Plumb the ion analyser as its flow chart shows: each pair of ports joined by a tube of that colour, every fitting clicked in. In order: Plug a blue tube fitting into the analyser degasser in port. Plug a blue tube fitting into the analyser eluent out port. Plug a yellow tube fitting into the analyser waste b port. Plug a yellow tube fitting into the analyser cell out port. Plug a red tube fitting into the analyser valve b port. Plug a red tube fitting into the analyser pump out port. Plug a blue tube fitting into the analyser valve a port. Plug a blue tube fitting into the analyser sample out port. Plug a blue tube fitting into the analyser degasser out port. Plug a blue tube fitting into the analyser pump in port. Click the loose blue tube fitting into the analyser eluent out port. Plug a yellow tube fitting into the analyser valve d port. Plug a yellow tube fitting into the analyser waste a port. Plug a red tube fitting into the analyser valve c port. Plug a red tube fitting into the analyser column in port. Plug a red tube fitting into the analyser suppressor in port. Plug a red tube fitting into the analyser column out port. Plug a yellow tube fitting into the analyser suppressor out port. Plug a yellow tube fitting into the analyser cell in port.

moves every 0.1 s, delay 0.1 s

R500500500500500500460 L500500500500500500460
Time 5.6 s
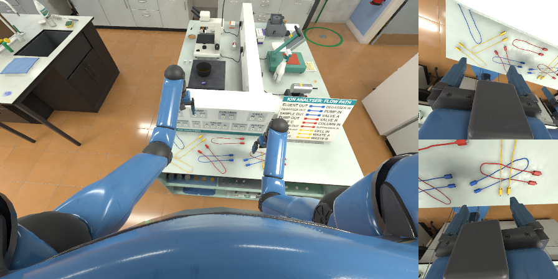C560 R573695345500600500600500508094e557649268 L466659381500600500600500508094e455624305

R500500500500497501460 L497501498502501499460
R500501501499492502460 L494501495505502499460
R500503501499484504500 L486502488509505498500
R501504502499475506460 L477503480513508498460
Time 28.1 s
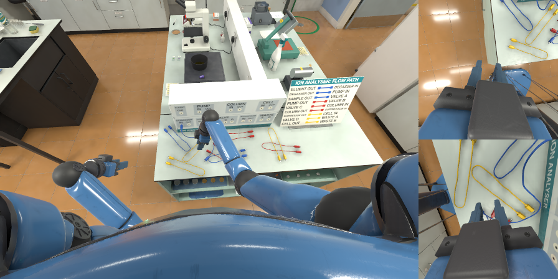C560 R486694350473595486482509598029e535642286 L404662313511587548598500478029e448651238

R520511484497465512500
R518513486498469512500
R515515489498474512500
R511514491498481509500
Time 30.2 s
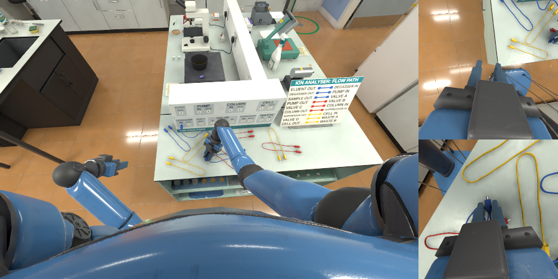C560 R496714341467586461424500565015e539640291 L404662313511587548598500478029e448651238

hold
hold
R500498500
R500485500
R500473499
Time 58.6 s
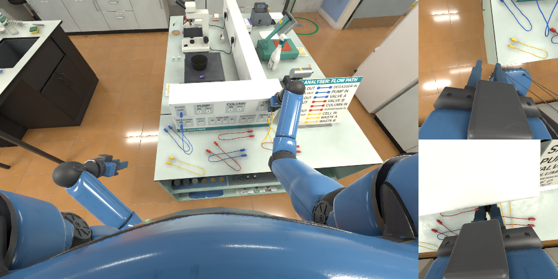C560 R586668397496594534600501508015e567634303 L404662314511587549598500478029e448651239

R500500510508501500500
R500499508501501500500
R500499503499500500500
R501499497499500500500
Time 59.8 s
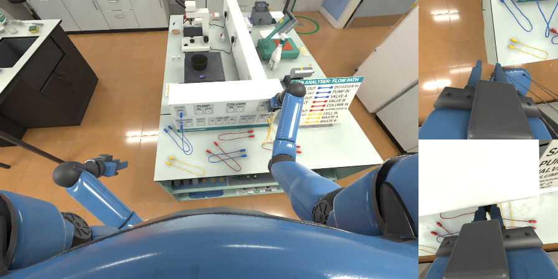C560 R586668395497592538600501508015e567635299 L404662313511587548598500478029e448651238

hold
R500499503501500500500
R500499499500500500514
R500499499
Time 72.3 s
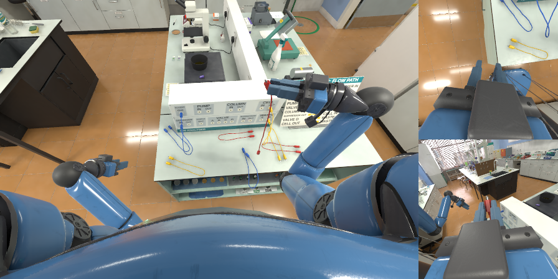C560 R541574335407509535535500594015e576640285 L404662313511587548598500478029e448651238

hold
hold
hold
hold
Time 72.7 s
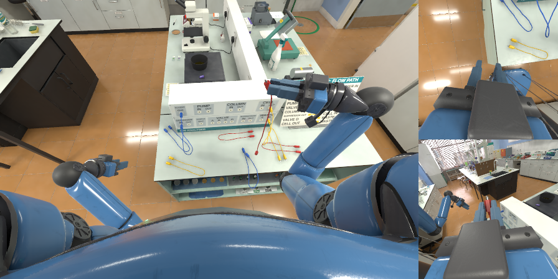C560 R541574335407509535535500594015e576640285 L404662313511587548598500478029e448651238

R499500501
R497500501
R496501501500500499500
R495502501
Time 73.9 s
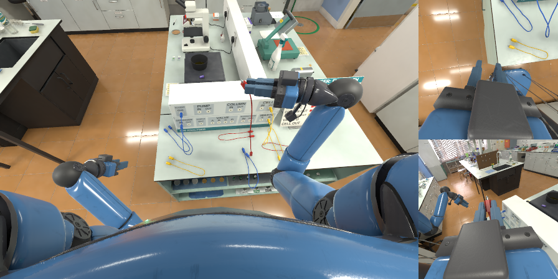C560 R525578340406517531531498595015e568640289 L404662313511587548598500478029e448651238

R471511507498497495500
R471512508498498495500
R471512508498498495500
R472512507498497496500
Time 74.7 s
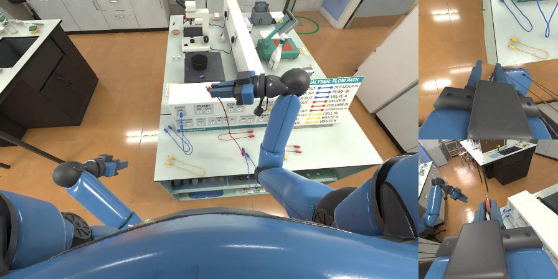C560 R500589347407531522523500597015e554640294 L404662313511587548598500478029e448651238

R488536503
R496545504501499500500
R502549505
R503538505499501500500
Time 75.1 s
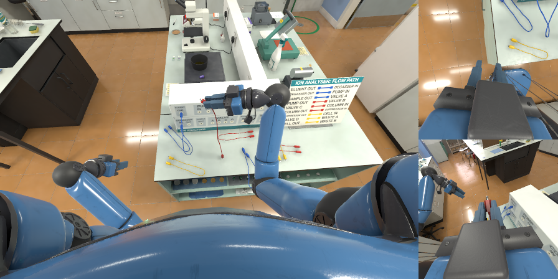C560 R496607349407532520520499598015e552645284 L404662313511587548598500478029e448651238

R502525506497503499500
R502531512492509496500
R504546518485515493500
R507557521480521491500
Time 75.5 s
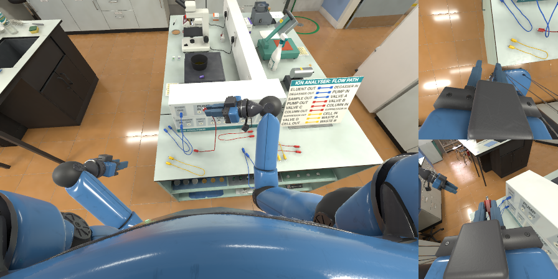C560 R498625354412540527533510594015e552648273 L404662313511587548598500478029e448651238

R510564522478526489500
R514567520479529488500
R516567519481531487500
R518566519484531486500
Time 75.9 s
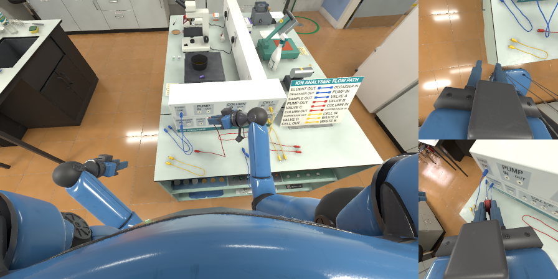C560 R502651362432561541566527570015e551649268 L404662313511587548598500478029e448651238

R519565519487531485500
R520563521490529484500
R520560524493527483500
R517551527496522484500
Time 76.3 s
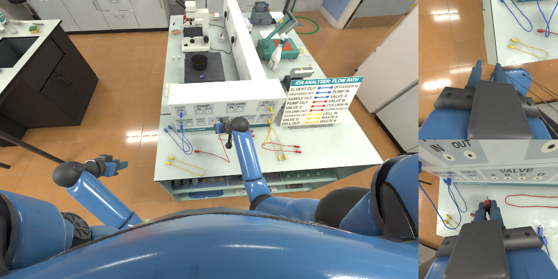C560 R510679371469581550594517530015e549650266 L404662313511587548598500478029e448651238

R513539528499517486500
R508523524500510491500
R504510517500505496500
R501503509500502498500
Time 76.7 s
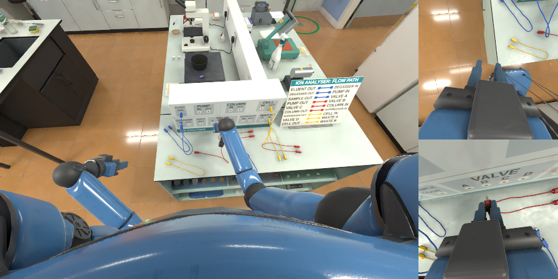C560 R515695382494586552600501509015e544647275 L404662313511587548598500478029e448651238

hold
hold
hold
R500499500
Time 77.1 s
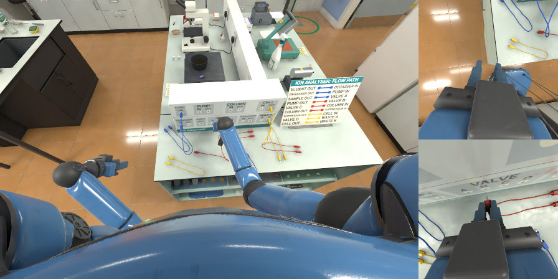C560 R515695384496586552600500508015e543646277 L404662313511587548598500478029e448651238

hold
hold
R500499500
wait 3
R499499506
R499499512501500500500
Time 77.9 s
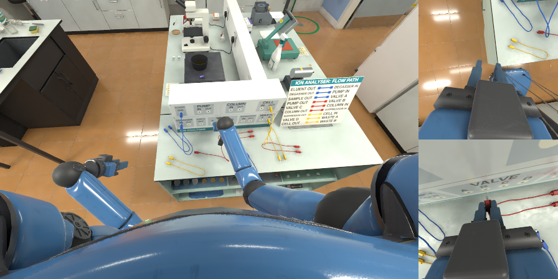C560 R515695385496586552600500508015e543646278 L404662313511587548598500478029e448651238

R499499514502500501500
R499500513502500501500
R499499514504500500500
R499500516506500500500
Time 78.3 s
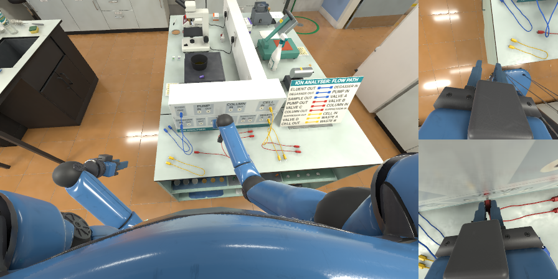C560 R515695389496585553600500508015e542645282 L404662314511587549598500478029e448651238

R499499515504500501500
R499499510499500500500
R500498504498500500500
R500499498499500500500
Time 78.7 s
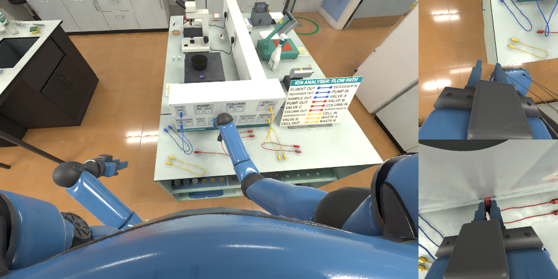C560 R515695391496585552600500508015e542644284 L404662314511587549598500478029e448651239

R500499497
hold
hold
R500499503501500500500
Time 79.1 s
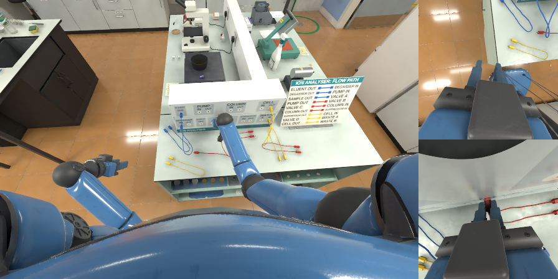C560 R515695389496585552600500508015e542644282 L404662313511587548598500478029e448651238

R499499508
R499499508502500500500
R500499507502500501500
R500499504501500501500
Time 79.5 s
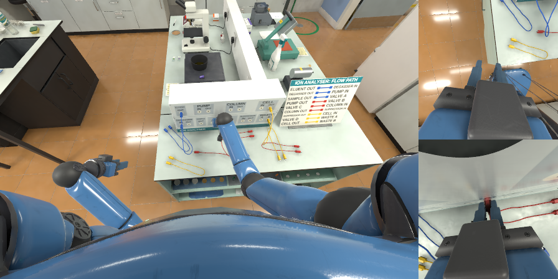C560 R515695391496585553600500508015e541644285 L404662314511587549598500478029e448651239

R500499500500500500514
hold
R500499500500500500500
hold
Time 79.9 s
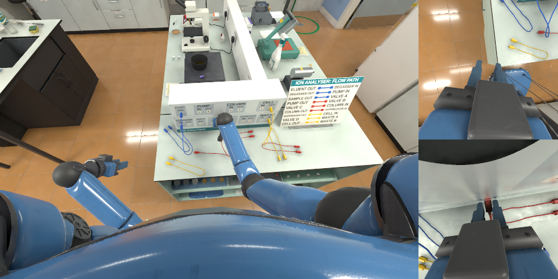C560 R515695390496585552600500508028e542644283 L404662313511587548598500478029e448651238

R500498498
R501492491
R500486483500499500500
R492488475497491498500
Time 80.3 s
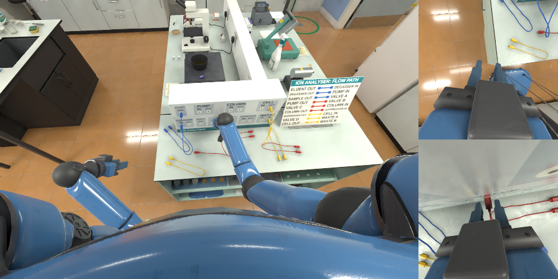C560 R515692387496585552600500508029e542645281 L404662313511587548598500478029e448651238

R483492471495481497500
R477497470494473496500
R473502471494469496500
R472506474494467497500
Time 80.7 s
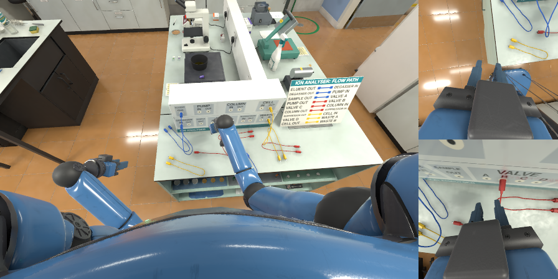C560 R507689375485589543592497538029e543647276 L404662313511587548598500478029e448651238

R472508476495467498500
R472509476497467500500
R473510476498467501500
R473512476499466502500
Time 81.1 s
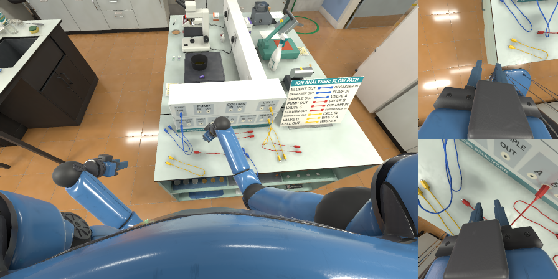C560 R495693364469592526562498578029e543647274 L404662313511587548598500478029e448651238

R473514478500467504500
R476516480500471505500
R480517483501475505500
R486516488501483503500
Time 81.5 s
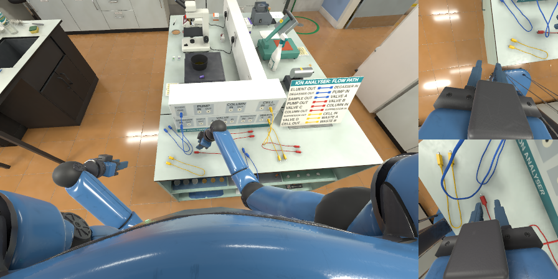C560 R483701354455589507515500599029e541646276 L404662313511587548598500478029e448651238

R492512493501490502500
R496506497
hold
hold
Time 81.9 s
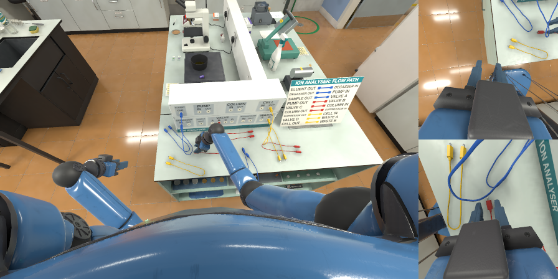C560 R480704352453588503506500600029e540646277 L404662313511587548598500478029e448651238

hold
R502511499500499500500
R503522499
R502522499
R501517500
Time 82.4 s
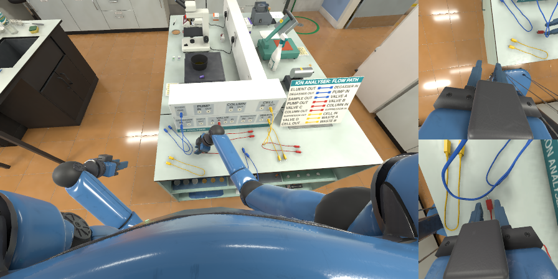C560 R481709352453588503505500600029e540646277 L404662313511587548598500478029e448651238

R500510500
R500505500
hold
hold
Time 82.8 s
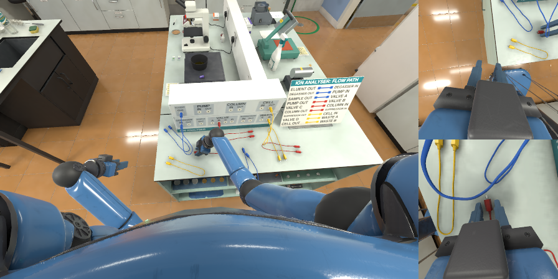C560 R481714352453588503505500600029e540646278 L404662313511587548598500478029e448651238

R500499500499500500472
hold
R500500500
hold
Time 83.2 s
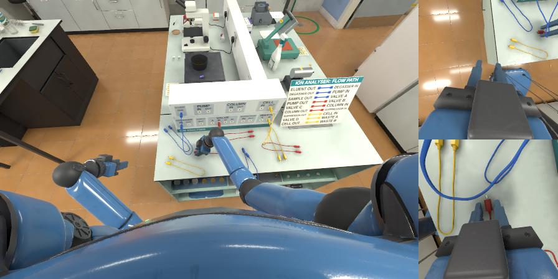C560 R481714352453588502505501600029e540645279 L404662313511587548598500478029e448651238

hold
hold
R500497500
R500484500
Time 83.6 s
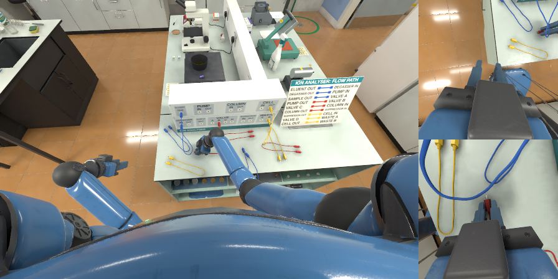C560 R481714352453588502505501600015e540645279 L404662313511587548598500478029e448651238

R500473500
R501480499
hold
hold
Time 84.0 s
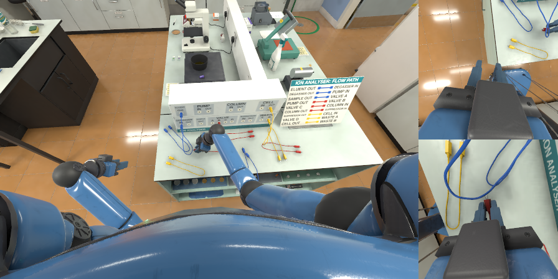C560 R481706351453588502505500600015e540646277 L404662313511587548598500478029e448651238

hold
hold
hold
R502494503500505498500
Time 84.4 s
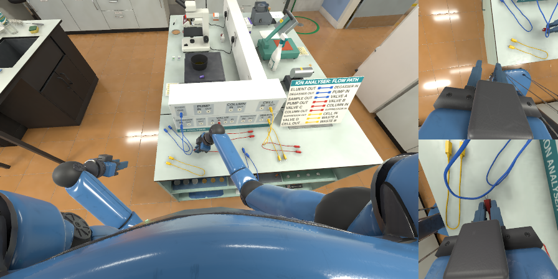C560 R481706351453588502505501600015e540646277 L404662313511587548598500478029e448651238

R505487507500511497500
R510478512500520495500
R514470517499529493500
R516466520499534494500
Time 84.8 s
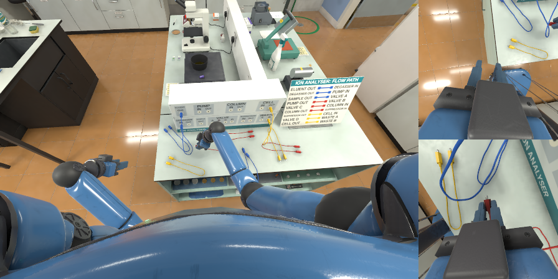C560 R485699356460591512528500596015e541646276 L404662313511587548598500478029e448651238

R516466521500535496500
R516466521501536498500
R516466522502537499500
R515467523503537501500
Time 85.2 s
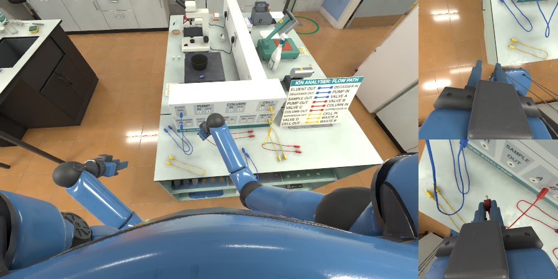C560 R493682366479592532579497562015e539646277 L404662313511587548598500478029e448651238

R514468525504536502500
R512471527505532503500
R510475528505527504500
R507484523504518503500
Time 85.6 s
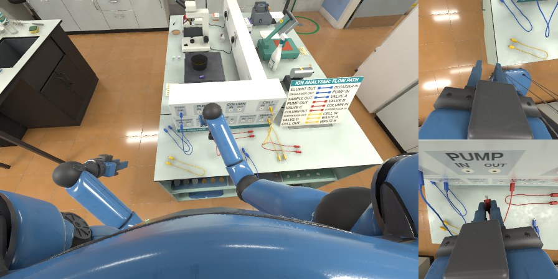C560 R498669378493589545598499517015e536643284 L404662313511587548598500478029e448651238

R503491516502510501500
R501496508
hold
hold
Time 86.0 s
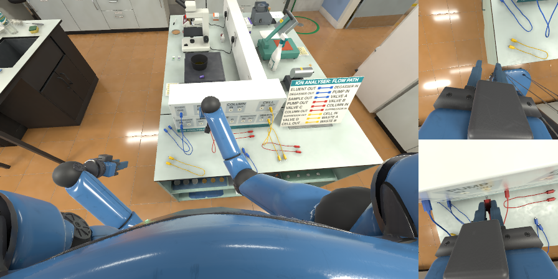C560 R499667382497588547600499508015e534641287 L404662313511587548598500478029e448651238

hold
hold
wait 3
R500501505500501501500
R500501510
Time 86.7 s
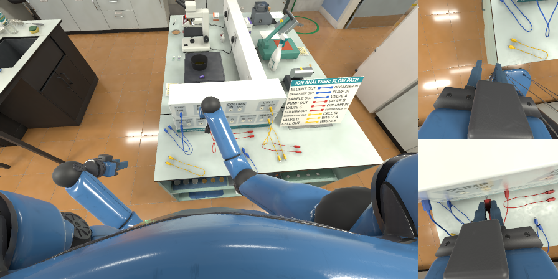C560 R499667382496588547600500508015e534641287 L404662313511587548598500478029e448651238

R500500513501501501500
R499499514503500500500
R499500514505500500500
R498500516506500501500
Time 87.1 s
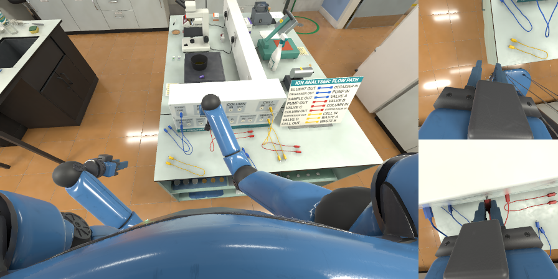C560 R499668387496588548600500507015e533640290 L404662314511587549598500478029e448651238

R499500516503500501500
R499499511499500500500
R500499505499500500500
R500499499500500500500
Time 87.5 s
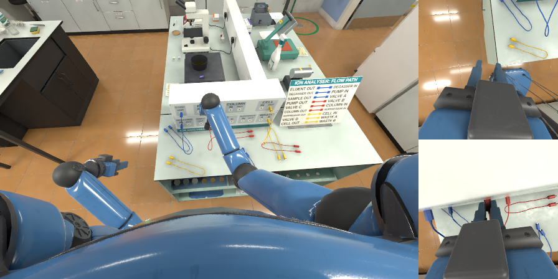C560 R499668390497588547600500507015e533639293 L404662314511587549598500478029e448651239

R500499498
R500499498
hold
hold
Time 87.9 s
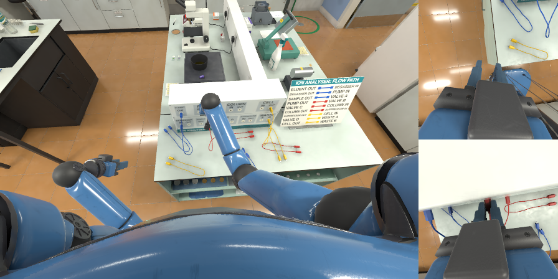C560 R499667387496588547600500507015e533639290 L404662313511587548598500478029e448651237

R500499499500500500514
R500499498499500500500
hold
hold
